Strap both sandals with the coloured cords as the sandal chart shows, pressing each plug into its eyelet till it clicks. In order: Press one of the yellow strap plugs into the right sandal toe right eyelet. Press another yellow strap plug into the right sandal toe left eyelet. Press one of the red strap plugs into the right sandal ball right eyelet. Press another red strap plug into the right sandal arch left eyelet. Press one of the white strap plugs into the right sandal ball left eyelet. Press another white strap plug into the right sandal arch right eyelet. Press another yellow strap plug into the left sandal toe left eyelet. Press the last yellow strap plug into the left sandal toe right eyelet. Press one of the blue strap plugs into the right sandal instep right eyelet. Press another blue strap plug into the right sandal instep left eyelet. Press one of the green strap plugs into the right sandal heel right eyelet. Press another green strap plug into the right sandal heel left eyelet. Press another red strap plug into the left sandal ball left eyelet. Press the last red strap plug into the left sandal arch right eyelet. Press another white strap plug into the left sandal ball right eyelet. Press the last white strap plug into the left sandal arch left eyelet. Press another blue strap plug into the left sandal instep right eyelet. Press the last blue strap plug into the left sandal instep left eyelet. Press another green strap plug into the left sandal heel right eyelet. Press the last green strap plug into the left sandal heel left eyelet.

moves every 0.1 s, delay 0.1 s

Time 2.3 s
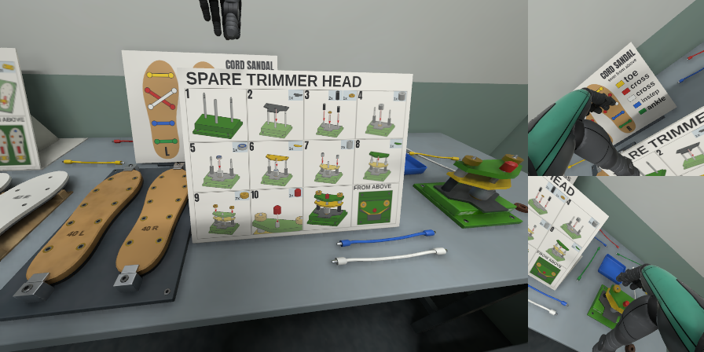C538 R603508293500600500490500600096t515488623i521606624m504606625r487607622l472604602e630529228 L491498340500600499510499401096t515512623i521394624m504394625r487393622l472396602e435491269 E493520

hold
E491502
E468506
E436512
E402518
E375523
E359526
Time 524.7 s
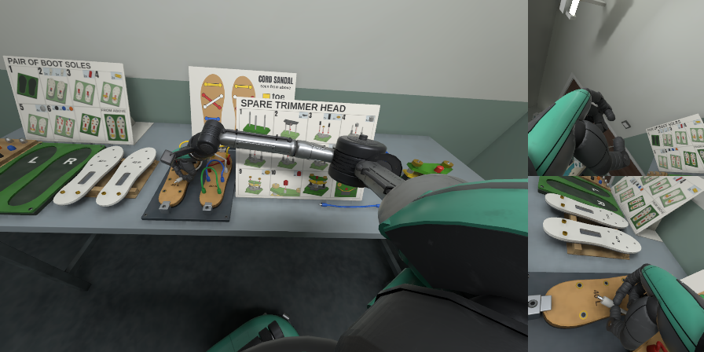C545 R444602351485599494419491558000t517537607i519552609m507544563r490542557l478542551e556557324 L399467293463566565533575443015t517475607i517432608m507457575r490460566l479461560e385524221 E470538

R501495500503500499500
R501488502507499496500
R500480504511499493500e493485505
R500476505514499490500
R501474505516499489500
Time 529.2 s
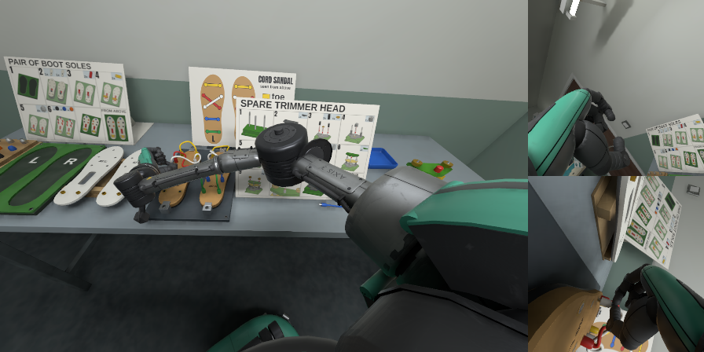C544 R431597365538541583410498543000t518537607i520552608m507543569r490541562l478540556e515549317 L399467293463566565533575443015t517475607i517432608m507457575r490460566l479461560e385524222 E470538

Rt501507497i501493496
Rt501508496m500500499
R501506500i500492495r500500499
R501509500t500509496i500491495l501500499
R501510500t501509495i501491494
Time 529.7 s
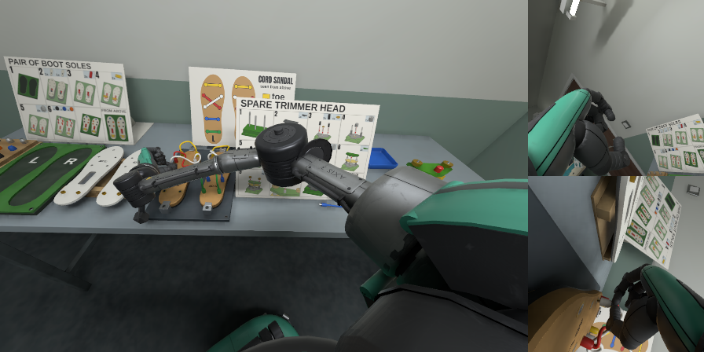C544 R431598365538541583410498543000t517537607i519552608m507543569r490541562l478540556e515550317 L399467293463566565533575443015t517475607i517432608m507457575r490460566l479461560e385524222 E470538

R501511499t501510495i502490494m500500499r500500499
R501512499t501510494
R501511500t501511494i502489493l500501499
Rm500501499r500501499
Rt502512493i503488492
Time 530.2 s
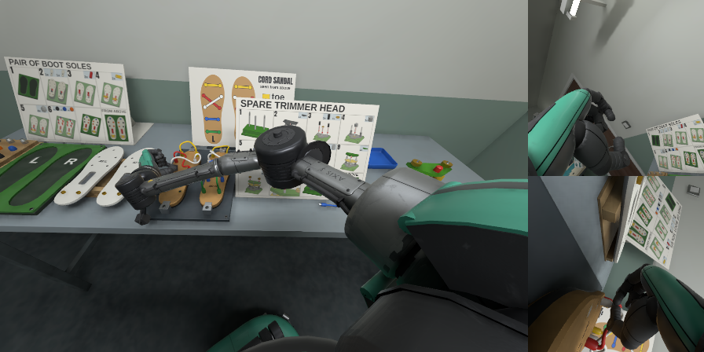C544 R431599365538540583410497543000t517537607i519552608m507543568r490541561l479540555e515550317 L399467293463566565533575443015t517475607i517432608m507457575r490460566l479461560e384524222 E470538

Rt502513493m500501499r500501499l500500499
hold
R501510501t502514492i503487491m500500499r500500499
R501505501e499497501
R501501501t502514491i503486491m500500499r500500499l500500499
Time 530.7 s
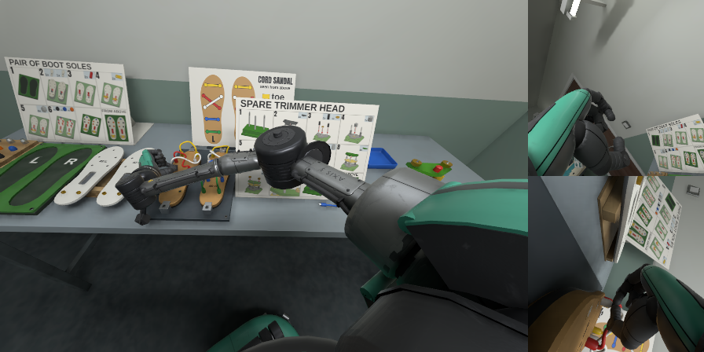C544 R431599365538541583410497543000t517538607i519552608m507544567r490542559l478541554e515550317 L399467293463566565533575443015t517475607i517432608m507457575r490460566l479461560e384524222 E470538

R501500501t502510494i502491494m500500501r500500501l501500501
Rt501501498i500502498m500499505r499500503l500500502
Rt500495500i499509499m499500505r500498506l501499506
Rt500494501i499510500m499501504l500499505
Rt500493502i499509501m500500502
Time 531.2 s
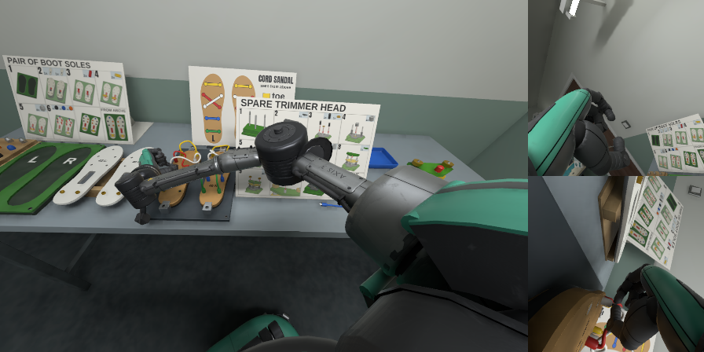C545 R432599364538541583410498543000t518536606i519557607m506544571r490541563l479540557e515549317 L399467293463566565533575443015t517475607i517432608m507457575r490460566l479461560e385524222 E470538

Rt500497500i499503501m500500502r500500502
Rt500500499
R500499500t500498499i500502500m500500502
R499497498t500494501i500505499
R498494495
R497490492t500496500i499503500
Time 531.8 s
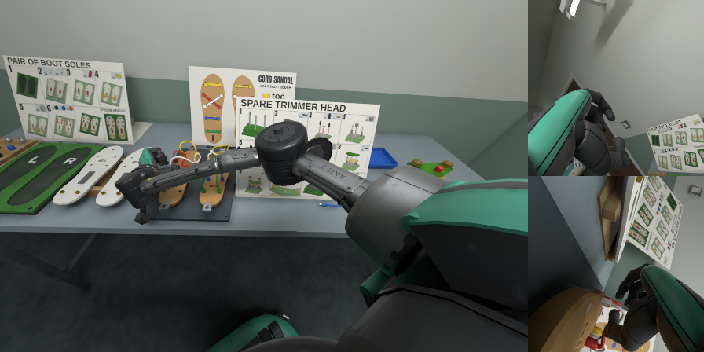C545 R431598364539541583410498543010t517529606i518565608m506544574r490540566l479539559e515549317 L399467293463566565533575443015t517475607i517432608m507457575r490460566l479461560e385524222 E470538

R497484491t500499499
R499476494
R504469498499500502500
R512460499498500506500
R520453498498501510500e529477516
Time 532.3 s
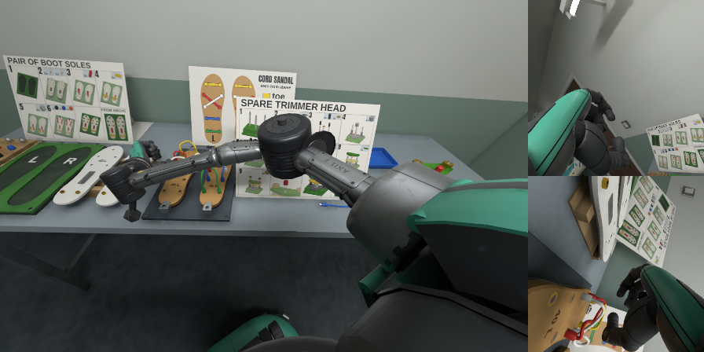C545 R431588361538542583410497543015t517526606i517568608m506544574r490540566l479539559e517545319 L399467293463566565533575443015t517475607i517432608m507457575r490460566l479461560e385524222 E470538

R525449497497501512500e534476516
R527449497497501514500e537479514
R528451497497501514500
R528451497497501514500
R528451497496501514500
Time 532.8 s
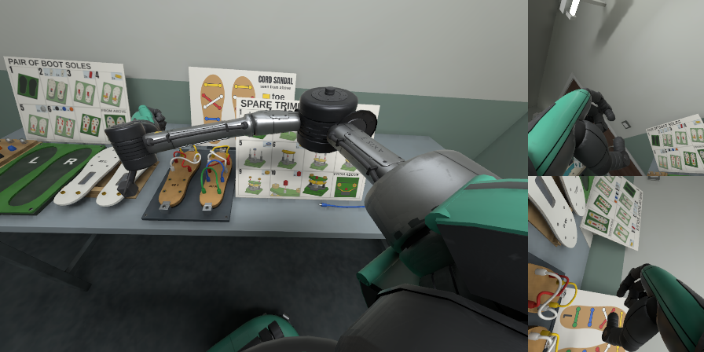C544 R442564359528552581412480543015t517526606i517568608m506544574r490540566l479539559e534534326 L399467293463566565533575443015t517475607i517432608m507457575r490460566l479461560e385524221 E470538

R529451497496501514500e536485504
R529451497496501514500e535485502
R529451496497501514500e534488500
R528451496497501514500e532489498
R528451497496501514500e529488496
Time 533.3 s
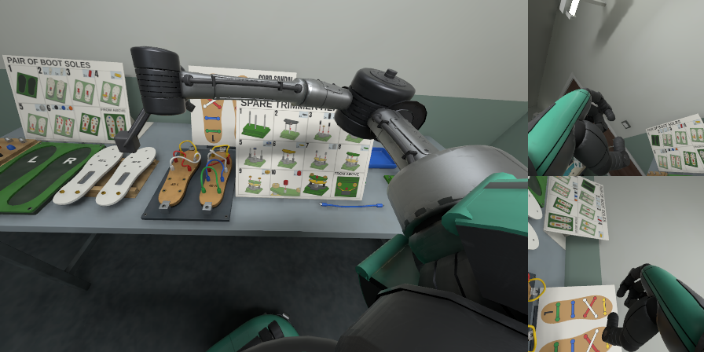C545 R457539357513562577420461545015t517526606i517568608m506544574r490540566l479539559e553527328 L399467293463566565533575443015t517475607i517432608m507457575r490460566l479461560e385524222 E470538

R528451497496501514500
R529452497496501514500
R529452497497501514500
R528451497497500514500
R528451497497500514500e523490492
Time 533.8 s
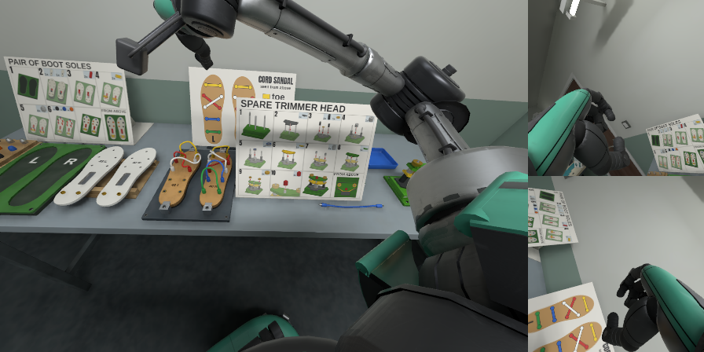C544 R471515355497568573433445549015t517526606i517568608m506544574r490540566l479539559e568523325 L399467293463566565533575443015t517475607i517432608m507457575r490460566l479461560e385524221 E470538

R528451497497501514500e520489492
R529452496496501514500e518492492
R528452496496500514500e515491492
R528452497497500514500
R528452497497501514500
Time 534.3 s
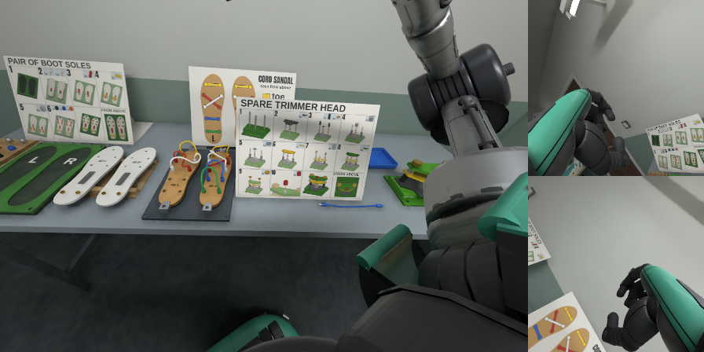C545 R485489353480570569448433553015t517526606i517568608m506544574r490540566l479539559e578518321 L399467293463566565533575443015t517475607i517432608m507457575r490460566l479461560e385524222 E470538

R527457497497501513500
R524460497497500512500
R519468498498500510500
R514476498499500507500
R507487499
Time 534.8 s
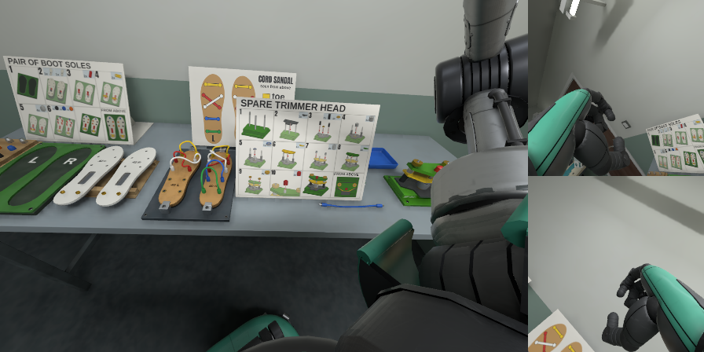C545 R497468351464567565465426557015t517526606i517568608m506544574r490540566l479539559e582515318 L399467293463566565533575443015t517475607i517432608m507457575r490460566l479461560e385524222 E470538

R502495500500500501500
hold
R500500500
hold
B499500495
B498500487
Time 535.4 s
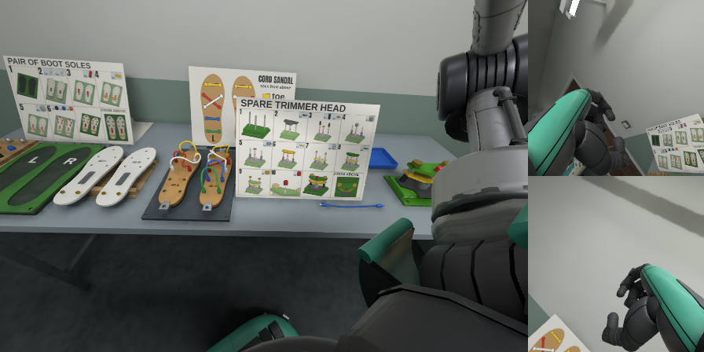C545 R499464351463566565467425557015t517526606i517568608m506544574r490540566l479539559e582514318 L399467293463566565533575443015t517475607i517432608m507457575r490460566l479461560e385524221 E470538

B497500477
B495500468
B494500458
B492500449
B491500441
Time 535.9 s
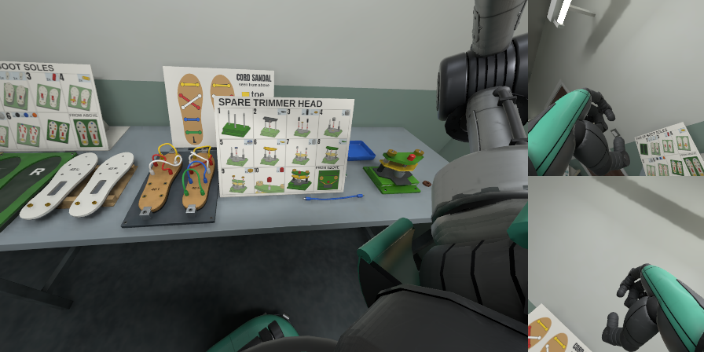C545 R499464351463566565467425557015t517526606i517568608m506544574r490540566l479539559e580514320 L399467293463566565533575443015t517475607i517432608m507457575r490460566l479461560e385524219 E470538

B490500434
B490500428
B489500423
B489500419
B488500416
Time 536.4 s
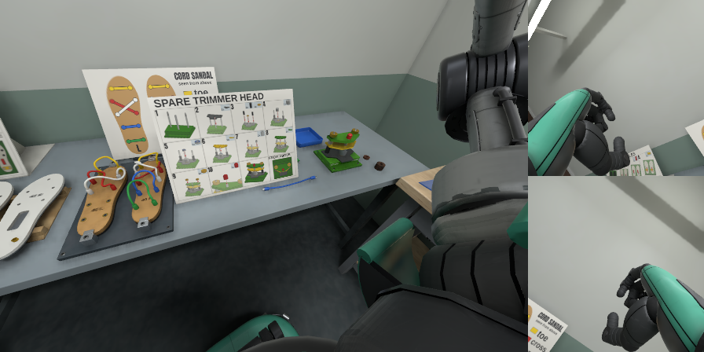C545 R499465351463566565467425557015t517526606i517568608m506544574r490540566l479539559e579514321 L399467293463566565533575443015t517475607i517432608m507457575r490460566l479461560e384524218 E470538

B488500415
B487500415
B488500416
B488500417
B489500421
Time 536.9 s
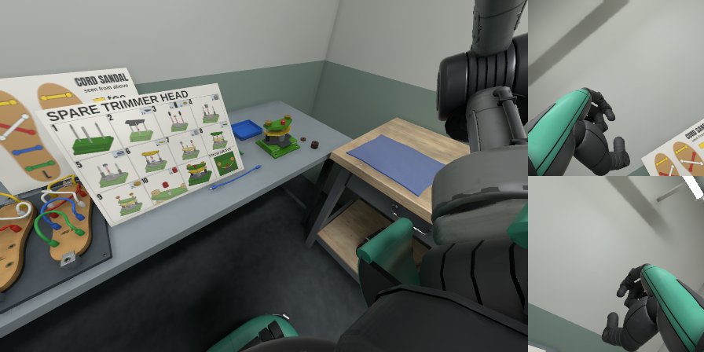C545 R499464351462566565467425557015t517526606i517568608m506544574r490540566l479539559e582514318 L399467293463566565533575443015t517475607i517432608m507457575r490460566l479461560e385524222 E470538

B489500426
B490500431
B491500437
B492500445
B493500454
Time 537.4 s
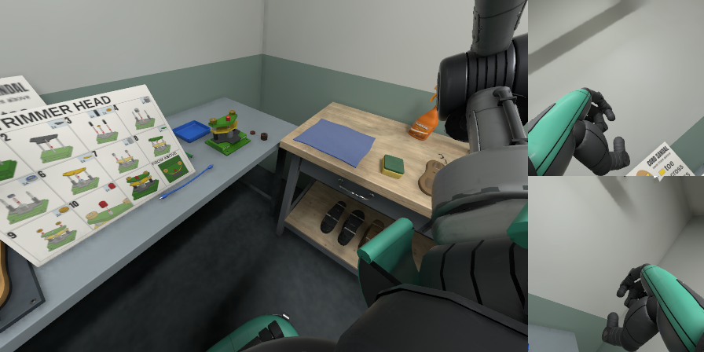C544 R499464351462566565467425557015t517526606i517568608m506544574r490540566l479539559e579514320 L399467293463566565533575443015t517475607i517432608m507457575r490460566l479461560e384524219 E470538

B494500463
B496500472
B498500481
hold
hold
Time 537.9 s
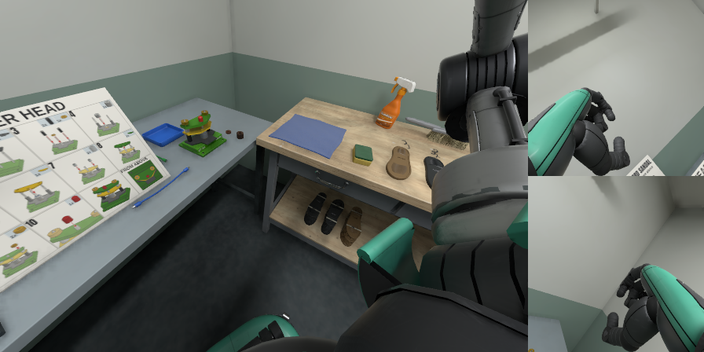C544 R499464351462566565467425557015t517526606i517568608m506544574r490540566l479539559e581514319 L399467293463566565533575443015t517475607i517432608m507457575r490460566l479461560e385524221 E470538

hold
hold
hold
hold
hold
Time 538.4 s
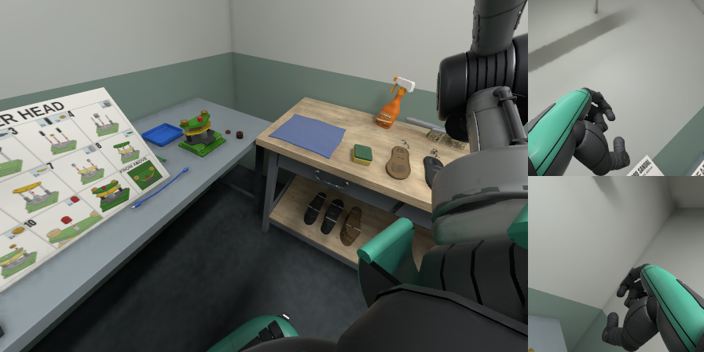C544 R499464351463566565467425557015t517526606i517568608m506544574r490540566l479539559e582514318 L399467293463566565533575443015t517475607i517432608m507457575r490460566l479461560e385524222 E470538

hold
L503511506499499498500
L507523514498497497500
L511536522497496496500
L513542526496495495500
L514546528496495494500
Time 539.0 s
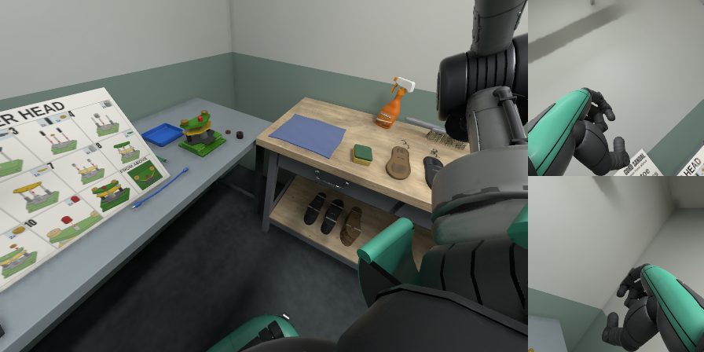C544 R499464351463566565467425557015t517526606i517568608m506544574r490540566l479539559e582514318 L401476298463569563537572442015t517475607i517432608m507457575r490460566l479461560e385527224 E470538

L514547528496495493500
L513547528496495493500
L514546527496495494500e506514514
L514546527495495494500
L514546528495495494500
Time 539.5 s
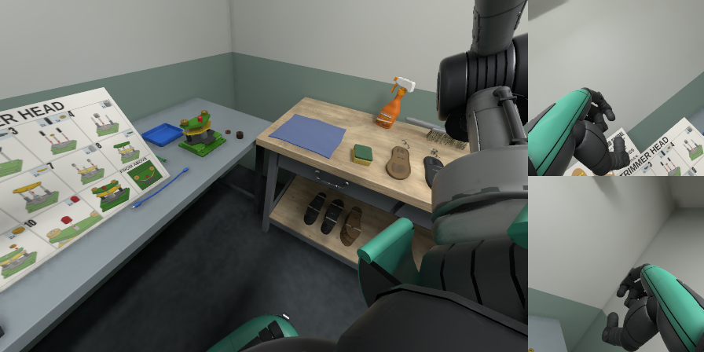C545 R499465351463566565467425557015t517526606i517568608m506544574r490540566l479539559e582514318 L409501312466577554550563441015t517475607i517432608m507457575r490460566l479461560e388536231 E470538

L513547528496495494500
L513547528496495494500
L513547527496495493500
L514547527496495493500e513514516
L514547527496495494500
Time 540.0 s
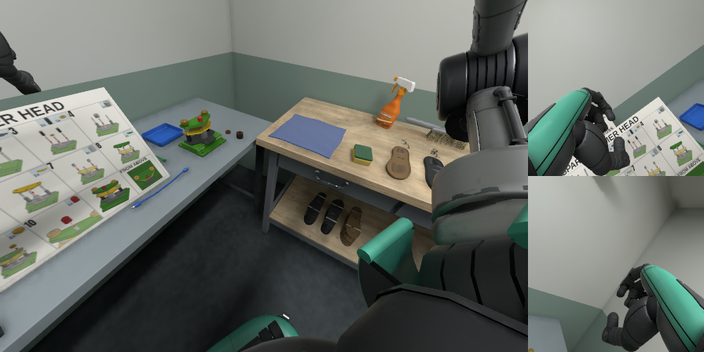C545 R499465351463566565467425557015t517526606i517568608m506544574r490540566l479539559e582514318 L416525326471585545562552442015t517475607i517432608m507457575r490460566l479461560e394544240 E470538

L513546527496495494500
L513546528496495494500
L513546528496495494500
L513547527496495494500
L513547527496495494500e521513515
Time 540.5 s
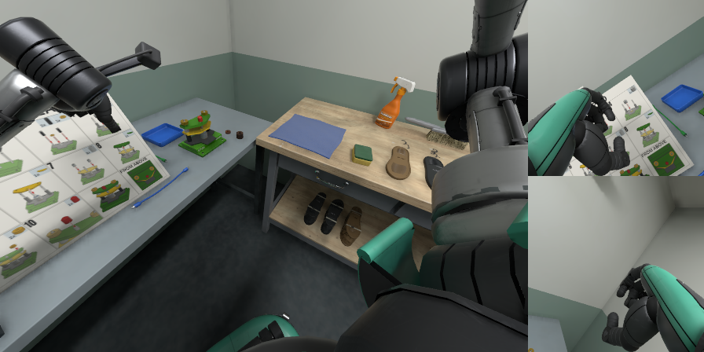C545 R499465351463566565467425557015t517526606i517568608m506544574r490540566l479539559e582514318 L423550339477591535573540444015t517475607i517432608m507457575r490460566l479461560e403553249 E470538

L513546527497495494500e522510515
L513546527497495494500e524510515
L513547527496495494500e527511516
L513547527496495494500e529509516
L513547527497495494500e530508515
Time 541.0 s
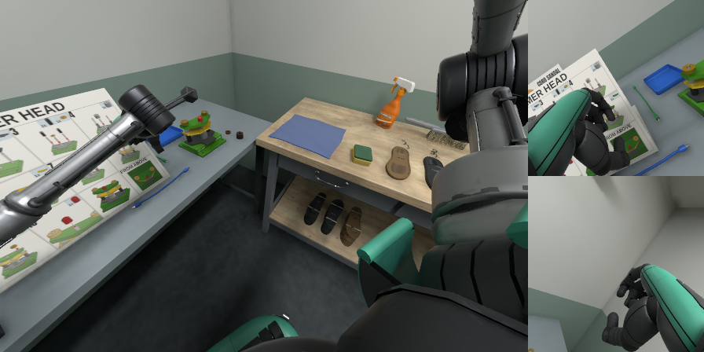C544 R499465351463566565467425557015t517526606i517568608m506544574r490540566l479539559e582514318 L431575353484595526582527449015t517475607i517432608m507457575r490460566l479461560e416559257 E470538

L511547524498496494500e529506514
L508547517498497496500e524507509
L505544511499498497500e514503505
L503536505e505499502
L500526502e500498501
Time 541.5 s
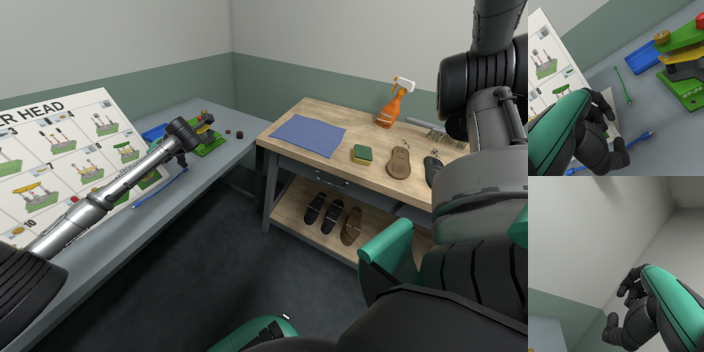C545 R499464351463566565467425557015t517526606i517568608m506544574r490540566l479539559e582514318 L436600363491598520587518454015t517475607i517432608m507457575r490460566l479461560e429561263 E470538

L499514500e499499500
hold
hold
L500499500
L500500500t500497500i500503500
L500505503t500495500i500505500e502497502
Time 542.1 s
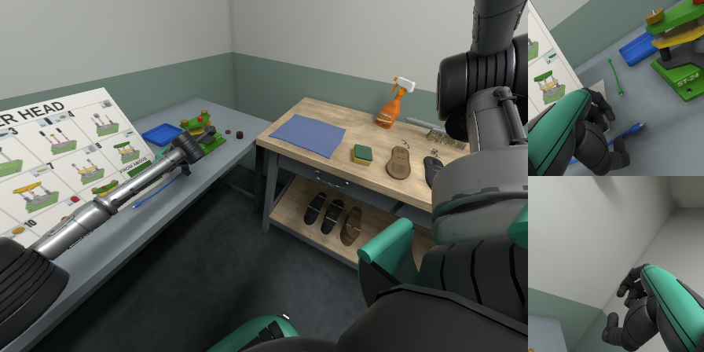C545 R499465351463566565467425557015t517526606i517568608m506544574r490540566l479539559e582514318 L436607364491598520587517454015t517475607i517432608m507457575r490460566l479461560e429561263 E470538

L501510506500501500500e505493505
L502512508t500500499i500501499e507492506
L501511507500501500500t501496498i501505498m500500498r500500498l500500499e507493505
L501507504t500499500i500501500m499500500r500499500l500501500e504496503
Lt500499499i500503499m500500499r500500499
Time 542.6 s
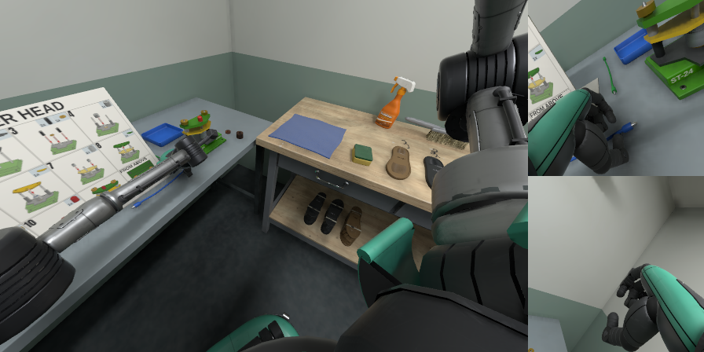C545 R499465351463566565467425557015t517526606i517568608m506544574r490540566l479539559e582514318 L437612367492598520587517453009t517470606i518437607m507457574r490460566l479461559e432558265 E470538

Lt500501501i500499501m500500501r500500501
Li500499501
Lt500500501
L500501500
L500502500
L500503500e500496501
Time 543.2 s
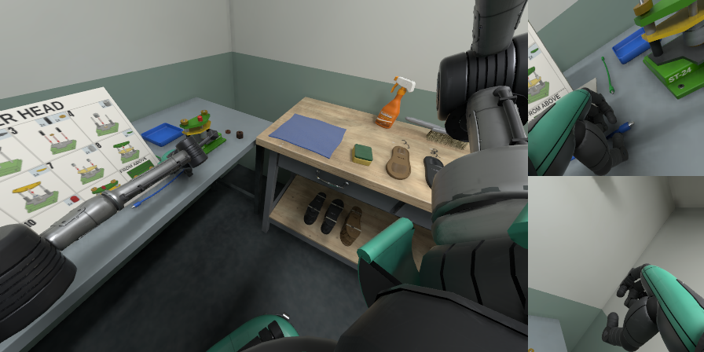C545 R499464351463566565467425557015t517526606i517568608m506544574r490540566l479539559e582514318 L437613367492598520586517453007t518469606i518437608m506457574r490460566l478461560e432558266 E470538

L500502500e499494501
L499501500e500496501
L500502499
L500503499
L500503500
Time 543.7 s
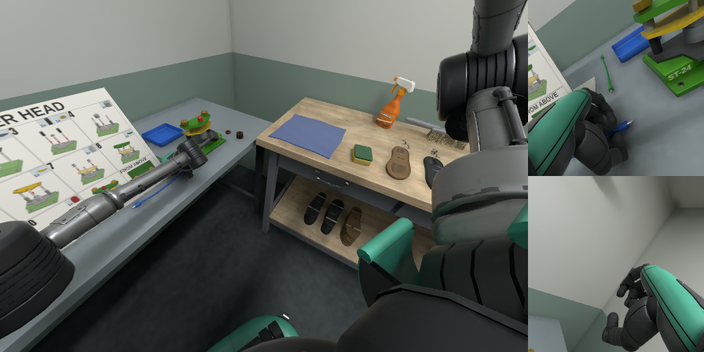C544 R499465351463566565467425557015t517526606i517568608m506544574r490540566l479539559e582514318 L437614367492598520586517453007t518469606i518437608m506457574r490460566l478461560e432557266 E470538

L500503500
L500500500
hold
hold
hold
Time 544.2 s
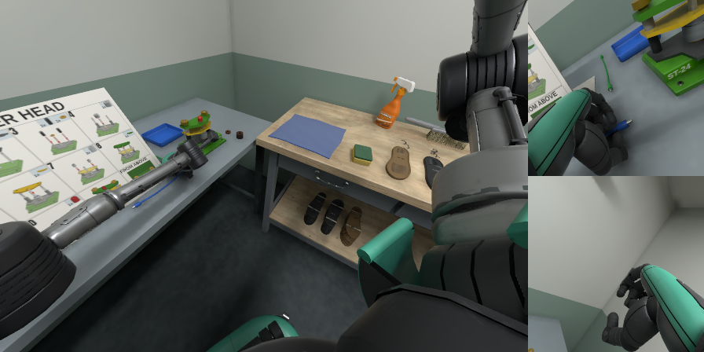C545 R499465351463566565467425557015t517526606i517568608m506544574r490540566l479539559e582514318 L437614367492598520586517453007t517469606i518437608m506457574r490460566l478461560e432557266 E470538

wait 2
L500501500
L500502500t500498501i500503500
Lt500495500i500505500
Li500505500
Li501505500
Li501505500
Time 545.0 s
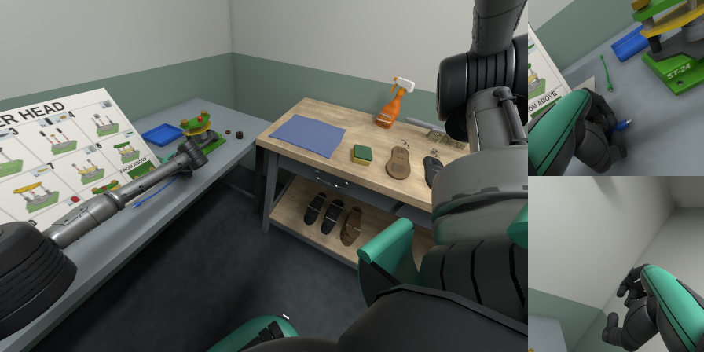C544 R499465351463566565467425557015t517526606i517568608m506544574r490540566l479539559e582514318 L437615367492598520586517453001t517465606i518442608m506457574r490460566l478461560e432557266 E470538

Li501505499
Lt500503500i500501499
Lt501495497i501507496m500500499r500500499l501499499
Lt501488493i502513492m500500497r500500497l501499497
Lt502483490i503516489
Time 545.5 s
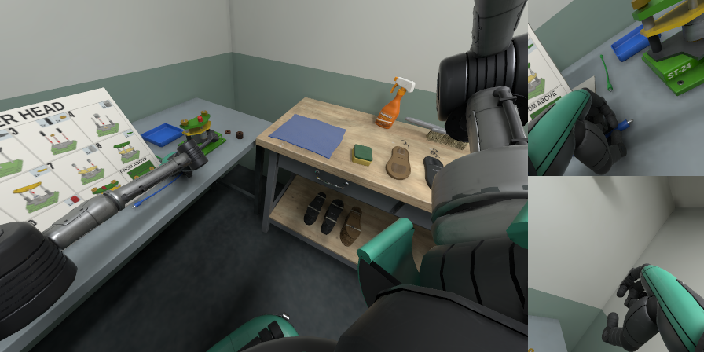C544 R499465351463566565467425557015t517526606i517568608m506544574r490540566l479539559e582514318 L437615367492598520586517453000t518464605i519447607m506457574r490460566l479461559e433557266 E470538

L500499500t502485492i503514491m500500497r500500497l501500497
L500496500t500490495i501510494m500500497r500500497l501500498
L501492500t500493498i501507497m500500497l500500498
L503489499t500493497m500500497r500500497l500500498
L504490497m500500497l500500498
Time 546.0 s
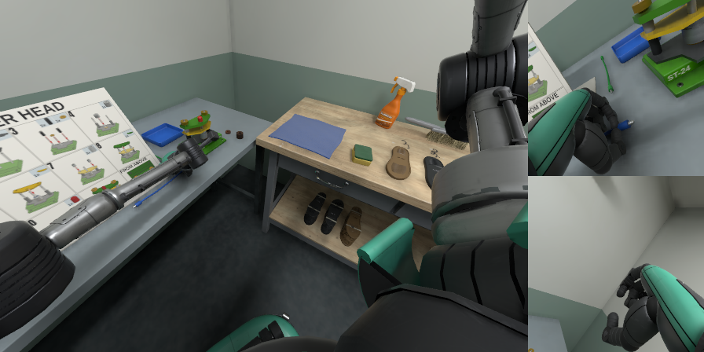C545 R499465351463566565467425557015t517526606i517568608m506544574r490540566l479539559e582514318 L438612367492598520586517453000t518462606i520448608m506457568r490460561l479460555e432556266 E470538

L503494497t500492496i500509495m500500497r500499497l500499498
Lm500500497l500499498
L500499500m500500497r500499498l500499498
Lt501491496m500499498
Li496507495r499499498l500499499
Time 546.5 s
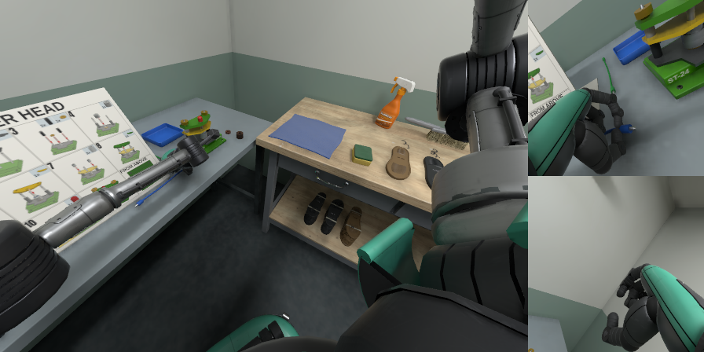C545 R499465351463566565467425557015t517526606i517568608m506544574r490540566l479539559e582514318 L438611366492598520586517453000t518463606i525449608m507457564r490459557l479459552e431556266 E470538

Lm500499499
L500493498m500499499r499499499
L498480494i500509494r500498499
L495465490
L492453487t503491495i502510493e475482494
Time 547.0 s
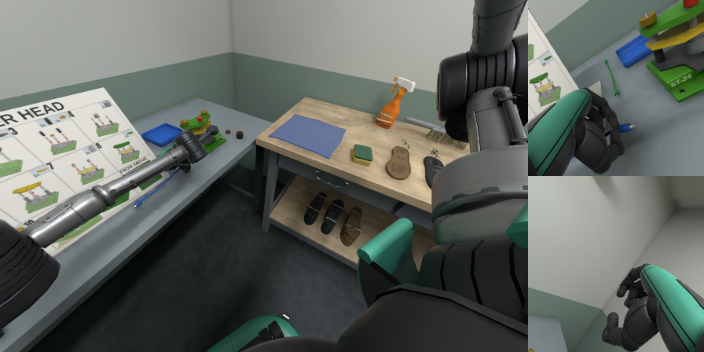C545 R499465351463566565467425557015t517526606i517568608m506544574r490540566l479539559e582514318 L438606365492597521586517453000t516462606i519448609m506455563r490457556l478458551e429555265 E470538

L492447486t503488494i503512492e475478494
L492444485t503487493i503513491e478477493
L491445484499501501500t503485491i503515489e480478493
L490444483499502502500t504482489i504516487e481477492
L487448481498505505500t504481488i504518486e479478489
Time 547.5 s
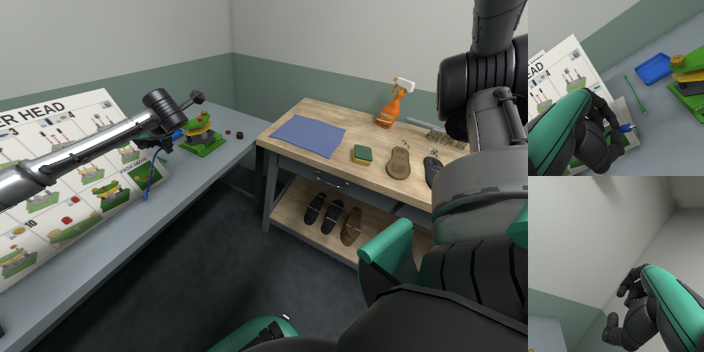C544 R499465351462566565467425557015t517526606i517568608m506544574r490540566l479539559e582514318 L433578358491597521586518452000t516462606i519448609m506455562r490457556l478458551e417545262 E470538

L484451479497510509500e476478485
L481456477496513512500e475479482
L481459476495514513500e475480479
L481461477495514513500e476480476
L481462477496514513500t504483489i504516487
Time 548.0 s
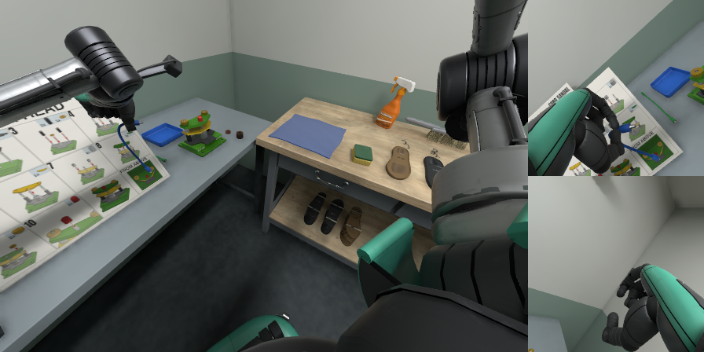C545 R499464351463566565467425557015t517526606i517568608m506544574r490540566l479539559e582514318 L424555346477595519570530435000t516462606i519448609m506455562r490457556l478458551e404534254 E470538

L481462477496514513500t504483490i504516488
L481462477496514513500t503488493i503512492m500500499l500499499
L482463478496514513500t502491495i502509494
L483466480496513512500
L486471483497511510500m500500501
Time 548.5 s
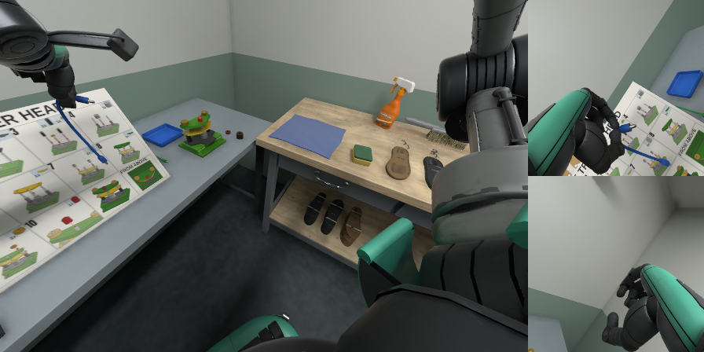C544 R499465351463566565467425557015t517526606i517568608m506544574r490540566l479539559e582514318 L413536335460589521543539418000t516463607i519448609m507455562r490457555l478458550e394526241 E470538

L489477486498509507500e492489482
L493486491498506505500
L496493496l500501501
L499498499
hold
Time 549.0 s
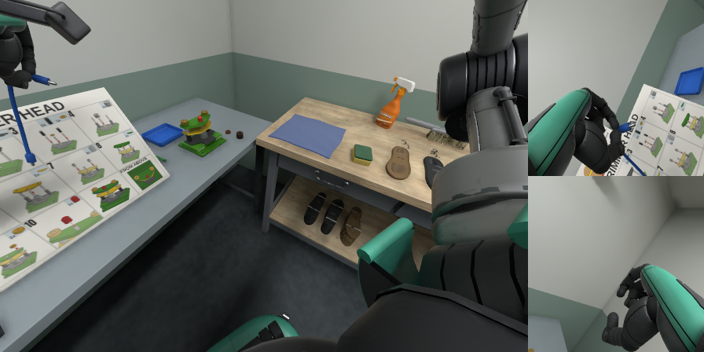C545 R499465351463566565467425557015t517526606i517568608m506544574r490540566l479539559e582514318 L409527330454586523529540413000t516463607i519448609m507455563r490457555l478458551e389522232 E470538

Ll501500500
hold
B498502502
B494508506
B488515512
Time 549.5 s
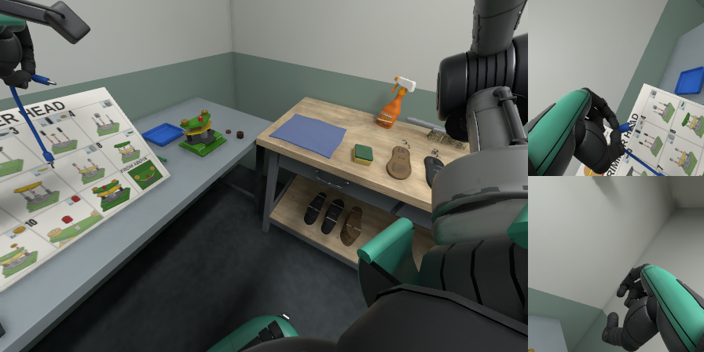C545 R499465351463566565467425557015t517526606i517568608m506544574r490540566l479539559e582514318 L409527330454586523529539413000t516463607i519448609m507455563r490456555l478458551e389522232 E470538

B482522518
B476528524
B472534528
B469538531
B467540533
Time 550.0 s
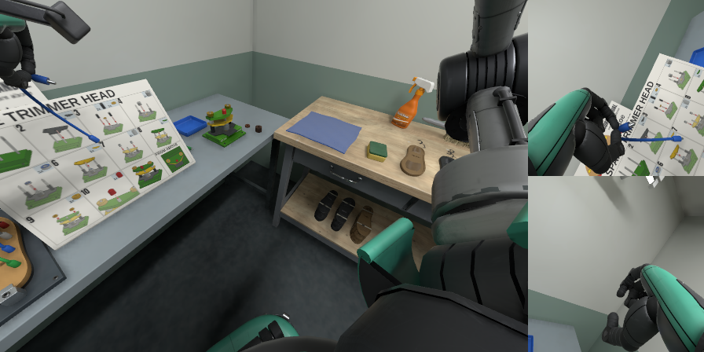C545 R499465351462566565467425557015t517526606i517568608m506544574r490540566l479539559e584514320 L409527330454586523530539413000t516463607i519448609m507455563r490456555l478458551e391522236 E470538

B466540534
B467539533
B469536530
B472533527
B477528523
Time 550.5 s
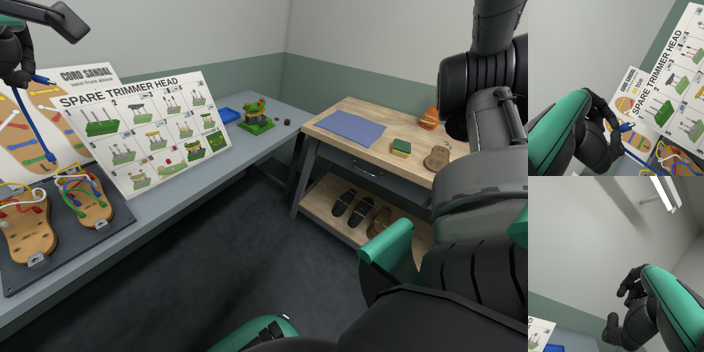C544 R499464351463566565467425557015t517526606i517568608m506544574r490540566l479539559e584514320 L409527330454586524530540413000t516463607i519448609m507455563r490456555l478458551e391522236 E470538

B483521518
B489513511
B495506505
hold
hold
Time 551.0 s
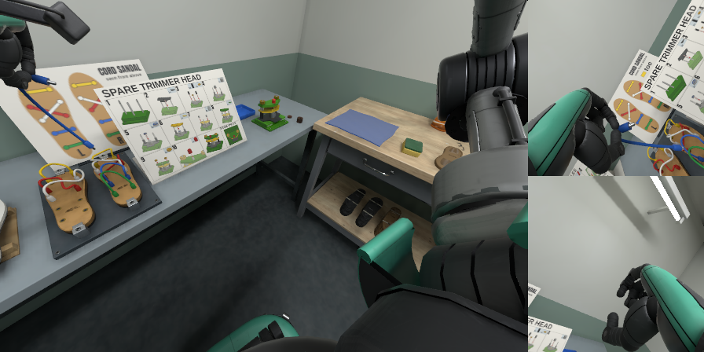C544 R499464351463566565467425557015t517526606i517568608m506544574r490540566l479539559e582514319 L409527330454586524530540413000t516463607i519448609m507455563r490456555l478458551e390522233 E470538

hold
hold
hold
hold
hold
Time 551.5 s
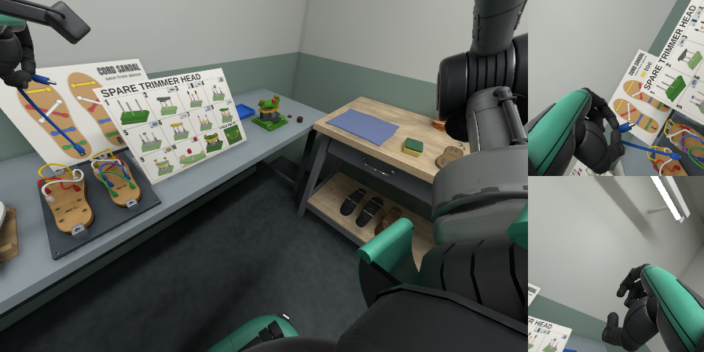C544 R499464351463566565467425557015t517526606i517568608m506544574r490540566l479539559e582514318 L409527330454586523530540413000t516463607i519448609m507455563r490456555l478458551e390522233 E470538

hold
hold
hold
hold
hold
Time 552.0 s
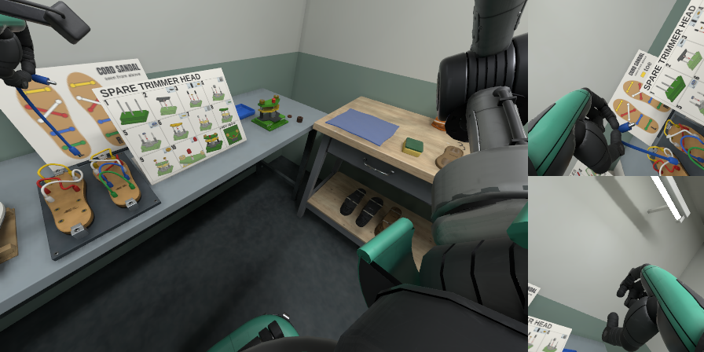C545 R499465351463566565467425557015t517526606i517568608m506544574r490540566l479539559e582514318 L409527330454586523530540413000t516463607i519448609m507455563r490456555l478458551e389522232 E470538

E505499
E524498
E555495
E590492
E620489
